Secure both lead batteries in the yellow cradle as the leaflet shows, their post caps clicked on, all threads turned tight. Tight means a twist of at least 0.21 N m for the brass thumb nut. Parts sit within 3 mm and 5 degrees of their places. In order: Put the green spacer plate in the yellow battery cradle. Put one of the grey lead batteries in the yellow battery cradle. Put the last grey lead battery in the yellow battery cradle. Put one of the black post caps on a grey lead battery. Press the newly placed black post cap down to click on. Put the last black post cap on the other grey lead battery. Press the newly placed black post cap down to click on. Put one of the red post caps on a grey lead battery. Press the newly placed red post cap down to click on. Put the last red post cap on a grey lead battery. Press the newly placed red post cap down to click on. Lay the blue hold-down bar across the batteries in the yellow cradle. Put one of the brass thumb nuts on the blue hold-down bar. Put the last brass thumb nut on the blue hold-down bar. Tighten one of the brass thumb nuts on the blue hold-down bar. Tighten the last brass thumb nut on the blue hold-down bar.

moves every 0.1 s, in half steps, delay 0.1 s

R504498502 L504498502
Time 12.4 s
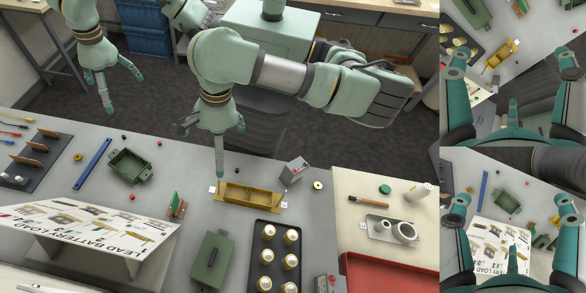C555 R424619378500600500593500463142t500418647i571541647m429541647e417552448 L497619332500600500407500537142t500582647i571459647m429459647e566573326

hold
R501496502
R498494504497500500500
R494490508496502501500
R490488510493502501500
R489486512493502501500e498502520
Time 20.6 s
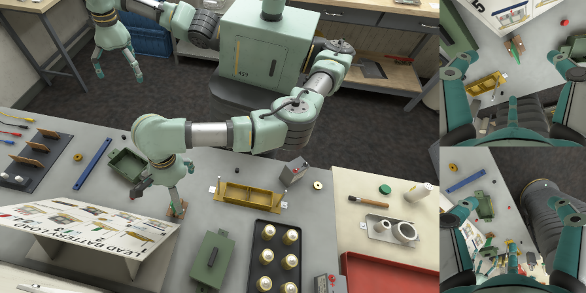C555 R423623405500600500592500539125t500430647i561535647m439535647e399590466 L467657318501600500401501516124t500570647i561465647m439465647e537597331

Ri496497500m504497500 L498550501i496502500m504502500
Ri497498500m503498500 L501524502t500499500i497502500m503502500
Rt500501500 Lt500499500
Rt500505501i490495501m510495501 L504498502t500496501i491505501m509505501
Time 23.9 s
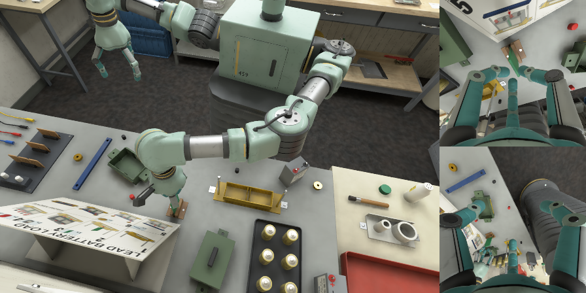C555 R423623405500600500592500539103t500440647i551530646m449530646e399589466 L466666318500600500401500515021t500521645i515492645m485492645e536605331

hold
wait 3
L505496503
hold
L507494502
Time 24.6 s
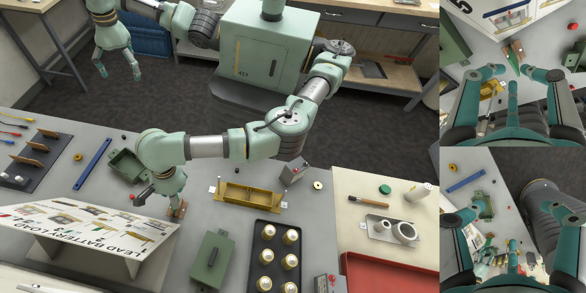C555 R423623405500600500592500539103t500440647i551530646m449530646e399589466 L466666318500600500401501515030t500523646i520489646m480489646e536605331

hold
L504496502
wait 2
L504502502501502502500
L505508503501506502500
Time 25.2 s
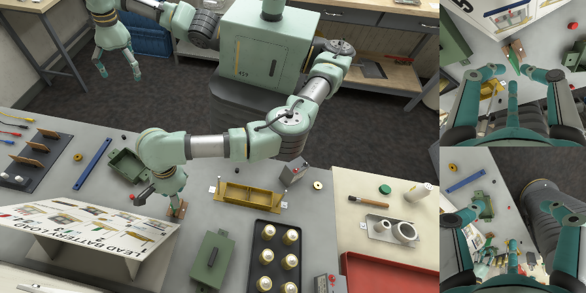C555 R423623405500600500592500539103t500440647i551530646m449530646e399589466 L467666318500600500401500515030t500523646i520489646m480489646e536604330

L505512503501508502500
L505516503
L504522502498504501500
L504530502
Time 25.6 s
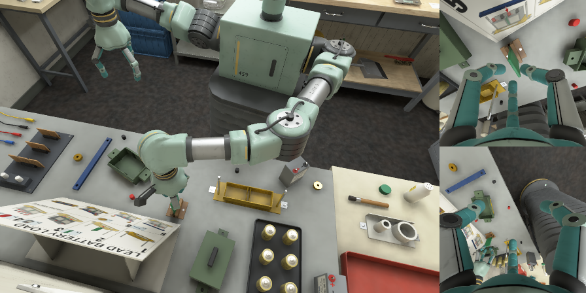C555 R423623405500600500592500539103t500440647i551530646m449530646e399589466 L467669319500600501402500519030t500523646i520489646m480489646e537607330

L504532502
L504530502
L503526500
L503520500
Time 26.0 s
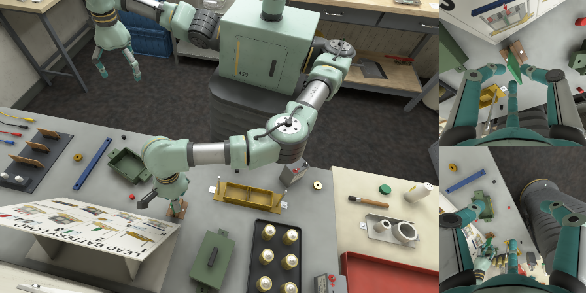C555 R423623405500600500592500539103t500440647i551530646m449530646e399589466 L467674319500600500402500520030t500523646i520489646m480489646e537610330

L504512502
hold
hold
Lt500498500i498501500m502501500
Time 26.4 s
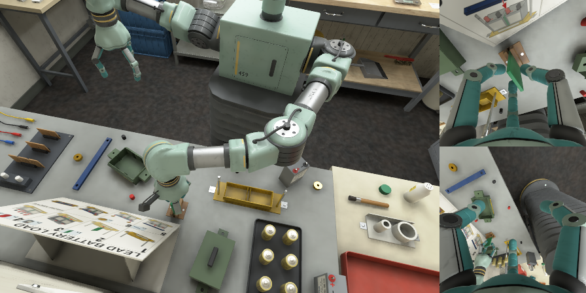C555 R423623405500600500592500539103t500440647i551530646m449530646e399589466 L467678318500600500402500520030t500523646i520489646m480489646e537612329

L501496502t500496500i496502500m504502500
hold
Lt500496500i496502500m504502500
Lt500496500i496502500m504502500
Lt500496500i496502500m504502500
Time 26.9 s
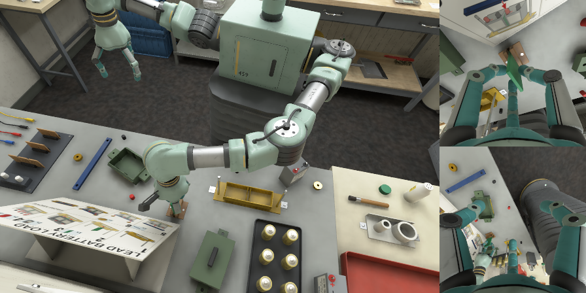C555 R423623405500600500592500539103t500440647i551530646m449530646e399589466 L467677318500600500402500520020t500519646i516491646m484491646e537612330

Lt500496500i496502500m504502500
Lt500496500i496502500m504502500
Lt500496500i496502500m504502500
Lt500496500i496503500m504503500
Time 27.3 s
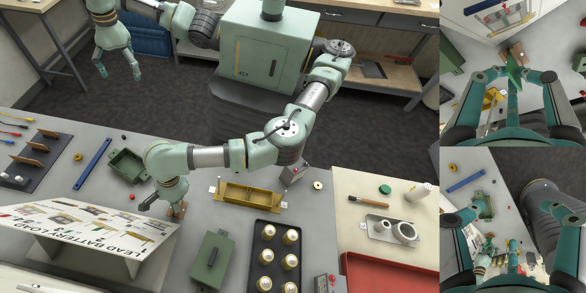C555 R423623405500600500592500539103t500440647i551530646m449530646e399589466 L467677318499600500402499520012t500514646i512493647m488493647e537612330

Lt500501500i496503500m504503500
Li500501500m505503500
Lm505504499
L504498502t500496499i496503498m503503498
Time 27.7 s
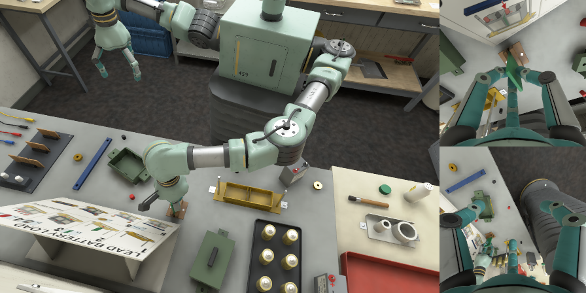C555 R423623405500600500592500539103t500440647i551530646m449530646e399589466 L467677318499600500402499520007t500515647i509494647m492495647e537612330

Lt500490496i488507493m510506493
Lt500484492i481511488m516510488
Lt500483491i481512487m519512486
Li481511486
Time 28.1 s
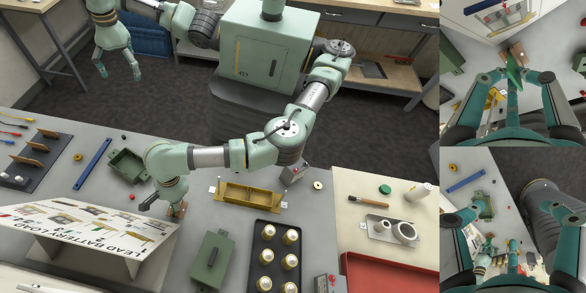C555 R423623405500600500592500539103t500440647i551530646m449530646e399589466 L467677318499600500402499520002t500513646i506496646m494496646e537612330

hold
Lm518511486
Li482511487
hold
Rt500503499i498499500m502499500 L504496502
Rt500506499i495497500m505497500 L504476502
Rt500503500i498499500m502499500 L504450502
Rt500504500i494497500m506497500 L503426500e494462505
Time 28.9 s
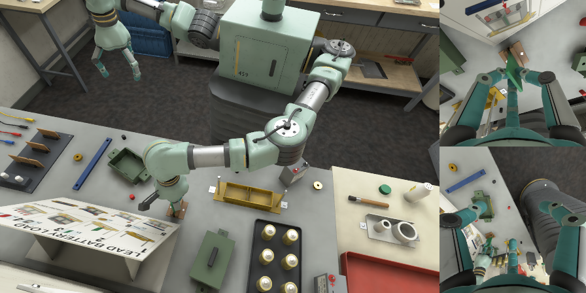C555 R423623405500600500592500539096t500444646i548528646m452528646e399589466 L467675319499600500402499520001t500513646i506496646m495496646e537611330

Rt500512500i484491499m516490499 L506418501
Rt500502500i497498500m503498500 L525424495
Rt500501500i499499500m501499500 L551436489
Rt500499500 L583462478
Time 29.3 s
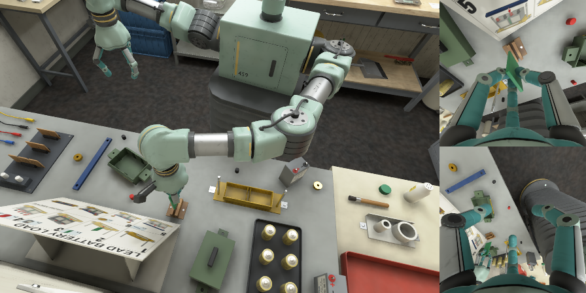C555 R423623406500600500592500539081t500449647i541524646m459524646e399590466 L470660318499600500402499520001t500513646i506496646m495496646e541601328

Rt500502500i498499500m502499500 L608484471502500499500
Rt500505500 L623500474
Rt500505499i492496499m508496499 L628504485
Rt500501500i499499500m501499500 L626506505500502500500e620514466
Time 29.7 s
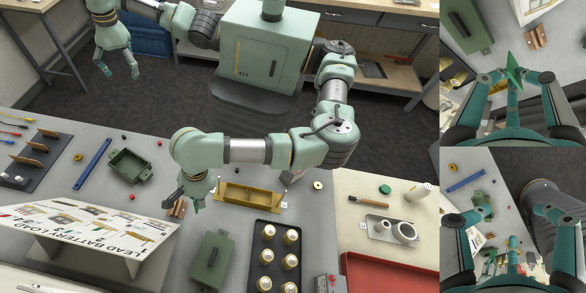C555 R423623405500600500592500539075t500453646i539523646m461522646e399590466 L492659313500600500402499520001t500513646i506496646m495496646e562599319

Rt500503500i496498500m504498500 L623504523
Rt500512498i486492497m514492497 L618504543
Rt500505500i496498500m504498500 L612504558
Rt500504501i498499501m502499501 L604508567
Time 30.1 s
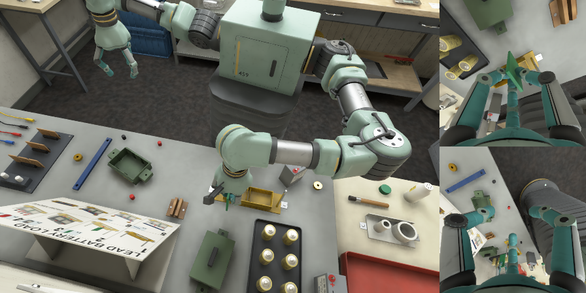C555 R423623405500600500592500539058t500461645i531518645m469518645e399590466 L511660318499600500402499521001t500513646i506496646m495496646e579601316

Rt500502501i499499501m502499501 L596512569500502497500
Rt500501501i500500501m500500501 L569524552
Rt500504499i495497499m505497499 L540534529
Rt500514496i484490494m516491494 L515530511
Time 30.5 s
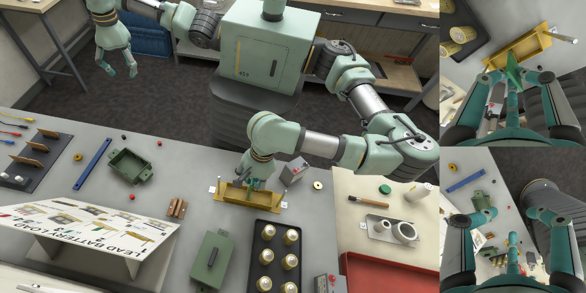C555 R424623406500600500592500539055t500463647i530518646m470517646e399590466 L527665329500600499402500522001t500513646i506496646m495496646e596605316

Rt500502500i499499500m501499500 L505516503
Rt500499501i504502501m496502501
Rt500497502i506504503m493504503
hold
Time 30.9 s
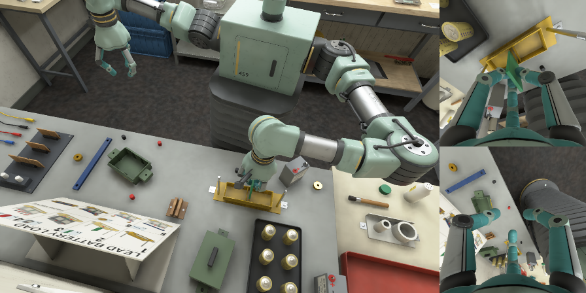C555 R423623405500600500592500539049t500466646i528516646m472516646e399590466 L527667330500600500402500522001t500513646i506496646m495496646e596606316

Ri499500501m501500501
Rt500502499i497498499m503498499
Rt500510497i487492495m513492495
Rt500501500i498499500m502499500
Rt500509498i489494497m511494497
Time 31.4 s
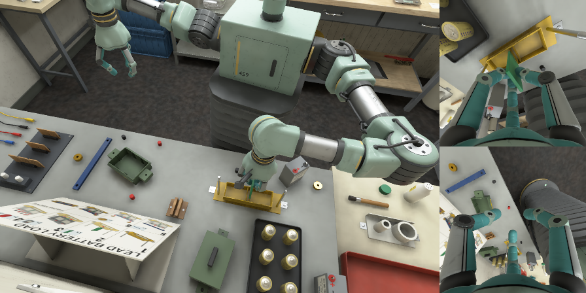C555 R423623405500600500592500539035t500473645i521512644m478512644e399590466 L527667330500600500402500522001t500513646i506496646m495496646e596606316

Rt500497502i505503503m495503503
hold
hold
hold
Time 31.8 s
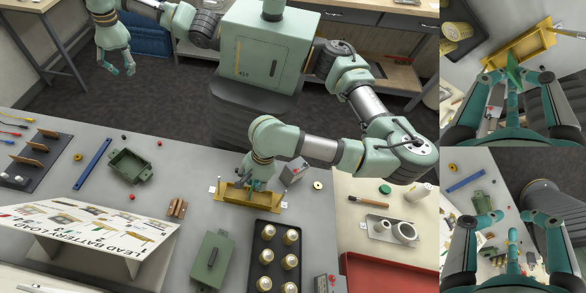C555 R423623405500600500592500539037t500472646i522513646m478513646e399590466 L527667330500600500402500522001t500513646i506496646m495496646e596606316

hold
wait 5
Rt500502499i497498499m503498499 L503502503500500503500
Rt500508497i490494496m510494496 L500508503501498504500
Rt500505500i496498500m504498500 L500514503501498504500
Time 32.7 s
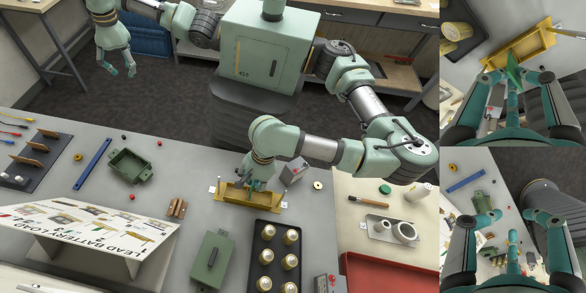C555 R423623405500600500592500539040t500472646i524514646m476514646e399590466 L527667330500600500402500522001t500513646i506496646m495496646e596606316

Ri497498501m503498501 L500518503
Rt500501502 L501522502
Rt500503499i495497498m505497498 L501528502
Rt500511496i486492494m514492494 L503530500
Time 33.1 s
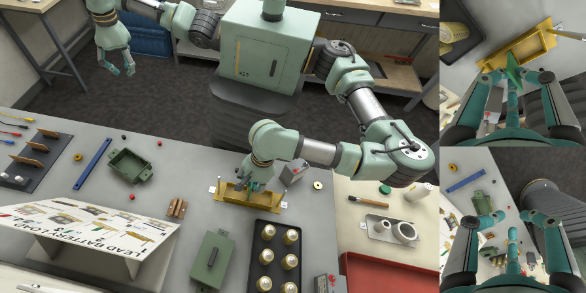C555 R423623405500600500592500539029t500477647i519511647m480511647e399590466 L527671330498600500402498521001t500513646i506496646m495496646e596609316

Rt500501500i501500500m500501500 L503526500
Rm496502502 L504520502
L503516503
L503510503
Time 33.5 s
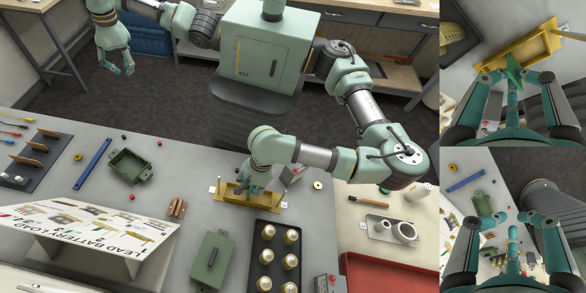C555 R423623405500600500592500539025t500479646i518510646m482510646e399590466 L527677330498600500402498521001t500513646i506496646m495496646e596613316

Ri501501501
L503498500
hold
hold
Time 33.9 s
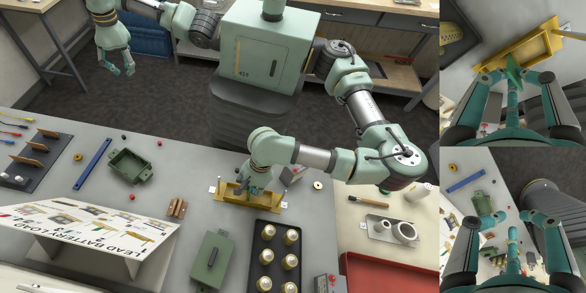C555 R423623405500600500592500539027t500478646i519511647m481510646e399590466 L527678330498600500402498521001t500513646i506496646m495496646e596614316

hold
Lt500488494i486509491m514509491
Lt500496498i495503497m505503497
Lt500501500i501500500m499500500
Lt500502500i502499500m498499500
Lt500503500i503499500m497499500
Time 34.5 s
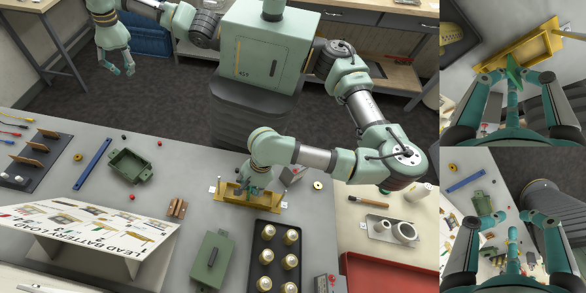C555 R423623405500600500592500539027t500478646i519511647m481510646e399590466 L527678330498600500402498521004t500514647i506495646m494495646e596614316

Lt500503500i503498500m497498500
Lt500507500i508496500m490495500
Lt500505500i508496500
Lt500501500m493497500
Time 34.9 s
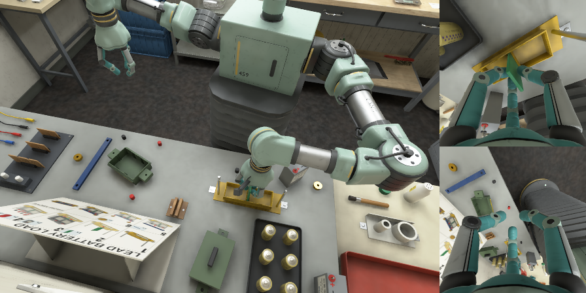C555 R423623405500600500592500539027t500478646i519511647m481510646e399590466 L527678330498600500402498521013t500518647i510493646m490493646e596614316

Lt500499500i504498501
L501494502
L501474502
L503448500t500503500i503498500m497498500
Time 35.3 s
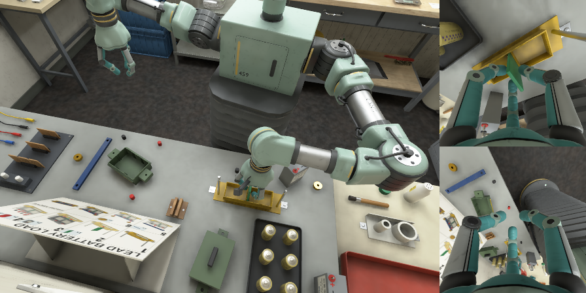C555 R423623405500600500592500539027t500478646i519511647m481510646e399590466 L527677330498600500402498521023t500520647i517490646m483490646e596614316

L506426498
L511418491t500503500i503498500m497498500
L523422471t500504500i504498500m496498500
L541432449t500504500i504498500
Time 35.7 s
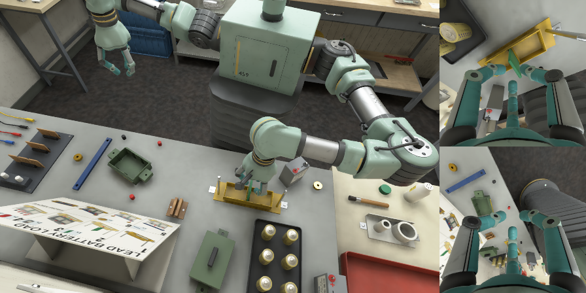C555 R423623405500600500592500539027t500478646i519511647m481510646e399590466 L527666329498600500402498521029t500523647i519489647m480489646e597606316

L557454425500498500500t500505500i505498500m495497500
L568476410m497498500
L572490402t500505500i505497500m495497500
L574492401499498498500i503498500
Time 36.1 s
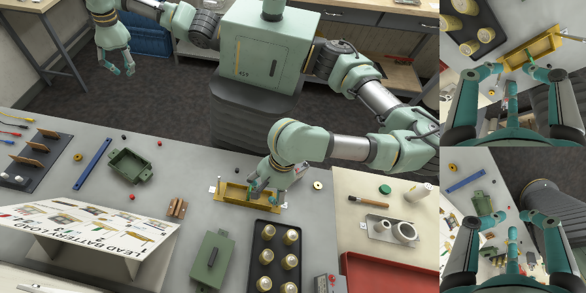C555 R423623405500600500592500539027t500478646i519511647m481510646e399590466 L536657317498600500402498520040t500528647i524486647m476486646e608599319

L574492401t500506500i505497500m495497500
L574492401499498498500t500503500i503498500
L574492401499498498500t500506500i505497500m495497500
L574492401t500503500m497498500
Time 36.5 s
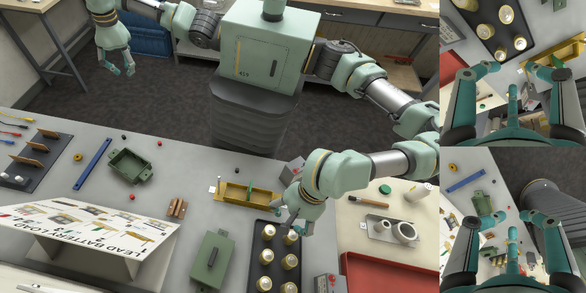C555 R423623405500600500592500539027t500478646i519511647m481510646e399590466 L551656296499600500402499519052t500534647i529483647m471483646e618597322

L574494401499498498500t500506500i506497500m495497500
L572494402t500503500i503498500m497498500
L572492402499498498500t500506500i505497500m494497500
L571494403t500503500i503498500m497498500
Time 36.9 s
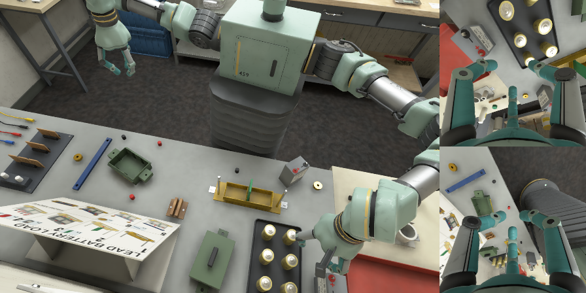C555 R423623405500600500592500539027t500478646i519511647m481510646e399590466 L563655279499600501402499518062t500539647i534481647m466481646e619597323

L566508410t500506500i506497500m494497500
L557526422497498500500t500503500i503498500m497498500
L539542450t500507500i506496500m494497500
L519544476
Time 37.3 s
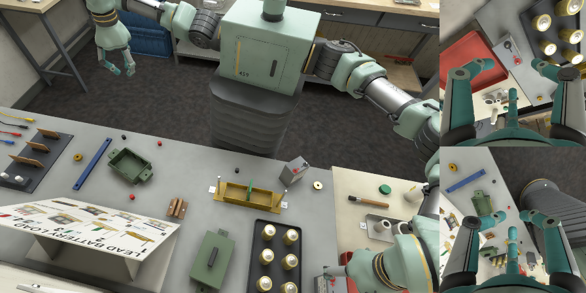C555 R423623405500600500592500539027t500478646i519511647m481510646e399590466 L575657262500600501401500517073t500545647i539478647m461478646e614598321

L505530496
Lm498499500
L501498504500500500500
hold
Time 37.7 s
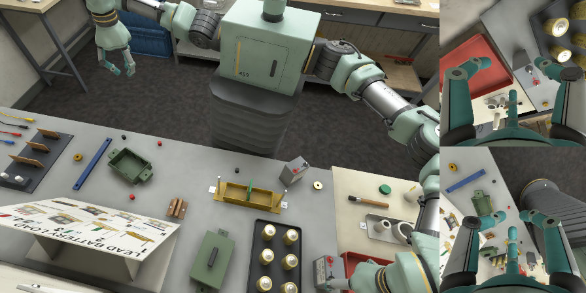C555 R424623405500600500592500539027t500478646i519511647m481510646e399590466 L578663258500600500401500516083t500550647i543475647m457476646e614601320

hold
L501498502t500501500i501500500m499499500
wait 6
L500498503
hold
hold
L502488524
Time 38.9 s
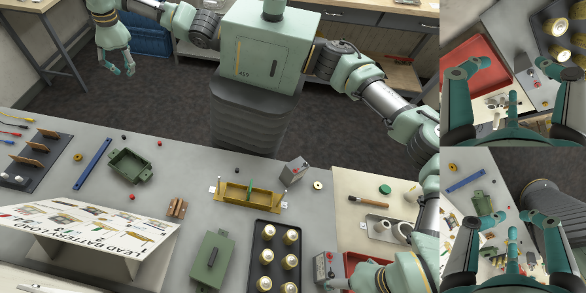C555 R424623405500600500592500539027t500478646i519511647m481510646e399590466 L578663259500600500401500516084t500550647i543475647m456475646e613601320

L505480547
L510476569
L511482574
L507500556
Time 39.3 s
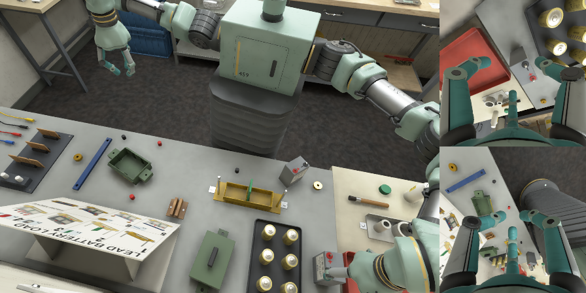C555 R423623405500600500592500539027t500478646i519511647m481510646e399590466 L578661265500600500401500516084t500550647i543475647m456475646e620600323

L504520530
L502522512
hold
hold
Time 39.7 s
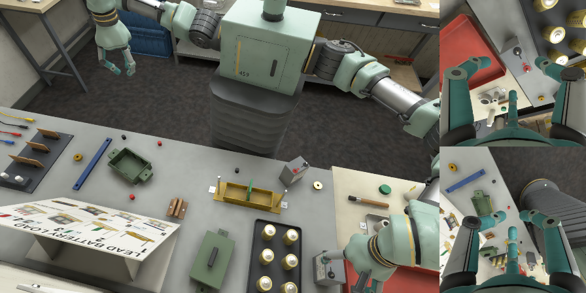C555 R424623405500600500592500539027t500478646i519511647m481510646e399590466 L579663273500600500401500516084t500550647i543475647m456475646e626601325

hold
hold
hold
hold
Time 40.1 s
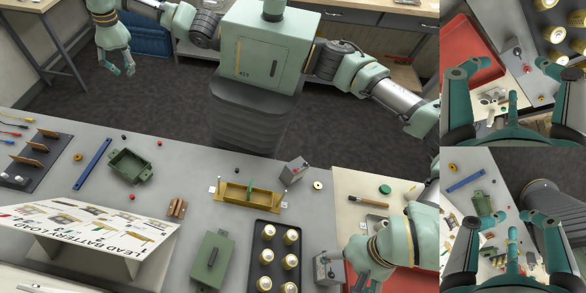C555 R424623405500600500592500539027t500478646i519511647m481510646e399590466 L579663273500600500401500516084t500550647i543475647m456475646e627601325

hold
hold
L500506500
L498516501
L498526501499500498500
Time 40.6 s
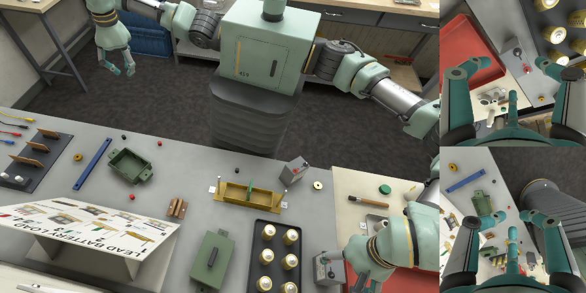C555 R424623405500600500592500539027t500478646i519511647m481510646e399590466 L579664272500600500401500516084t500550647i543475647m456475646e626601325

L500530500
L501534502
L501536502
L503536503
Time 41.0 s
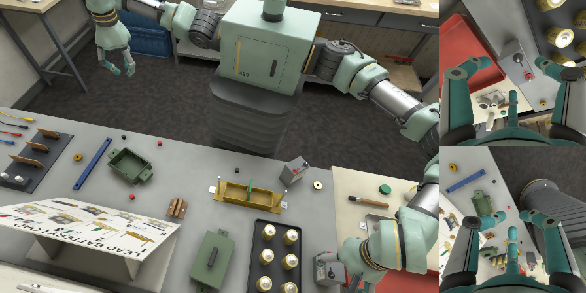C555 R423623405500600500592500539027t500478646i519511647m481510646e399590466 L579670272501600500401501516084t500550647i543475647m456475646e626604324

L501532502
L501526502
L501520502
L501512502
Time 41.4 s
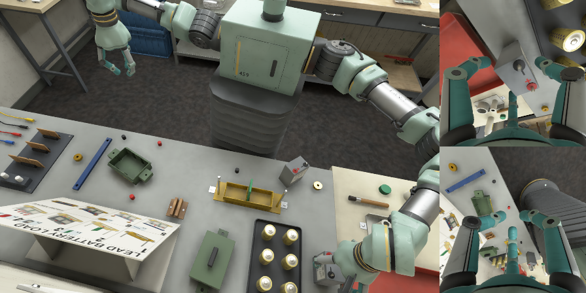C555 R424623405500600500592500539027t500478646i519511647m481510646e399590466 L579676272501600500401501516084t500550647i543475647m456475646e626608324

hold
hold
Lt500496500i496502500m504502500
Lt500495500
Lt500495500i496502500m504503500
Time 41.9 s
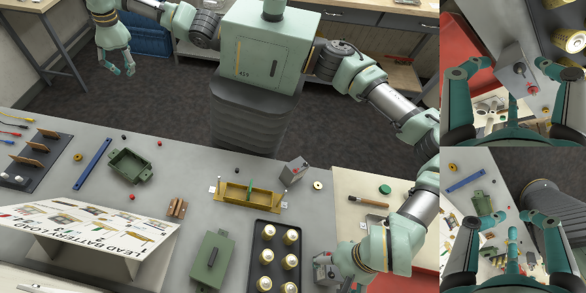C555 R424623405500600500592500539027t500478646i519511647m481510646e399590466 L579677272501600500401501516079t500548647i541476647m459476646e626608324

Lt500495500i496502500m504503500
Lt500495500i496502500m504503500
Lt500495500i496503500m504502500
Lt500495500i496503500m504502500
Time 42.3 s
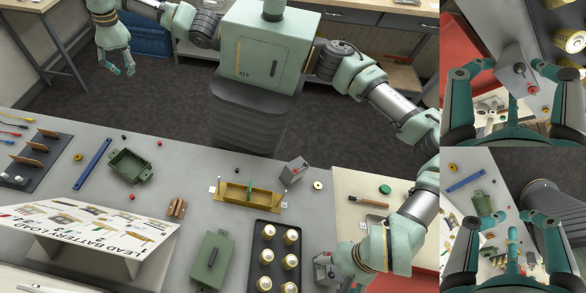C555 R424623405500600500592500539027t500478646i519511647m481510646e399590466 L579677272501600500401501516069t500542647i537479647m463479647e626608324

Lt500494500i496503500m504502500
Lt500499500i499500500m504502500
Lt500493498i492504498m507504498
Lt500482495i478513493m520512494
Lt500472490i467520485m530519486
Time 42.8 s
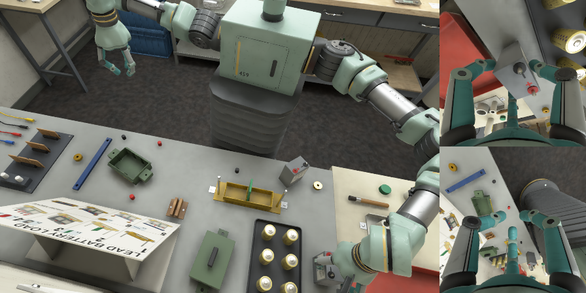C555 R424623405500600500592500539027t500478646i519511647m481510646e399590466 L579677272501600500401501516057t500539647i530480646m470480646e626608324

Lt500469488i471521485m528520486
Lt500465486i479522487m521522487
Lt500466487i489522491m512521491
Li491523492m509522492
Li492524492m508523492
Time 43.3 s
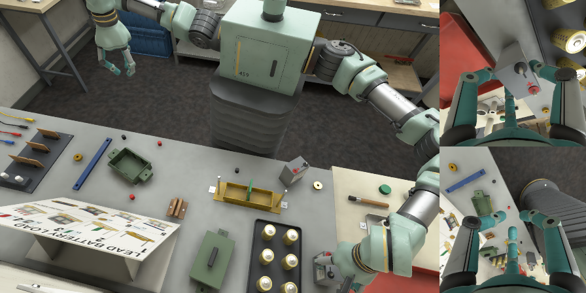C555 R424623405500600500592500539027t500478646i519511647m481510646e399590466 L579677272500600500401500516041t500539647i515482643m484482642e626608324

hold
L500492503i493525491m507524492
L500470503t500466486i494525491m506524492
L498442504500502500500i495525492m505524493
L495414507498506501500
L491396515498510501500i497525493m503524493
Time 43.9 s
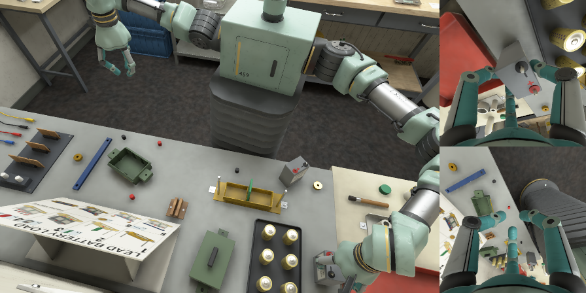C555 R424623405500600500592500539027t500478646i519511647m481510646e399590466 L579672272501600500401501517041t500540647i516484643m484484643e626604325

L483392527500520500500
L472396538500530500500i499526493m501525493
L458414556501546502500
L446428570501560502500
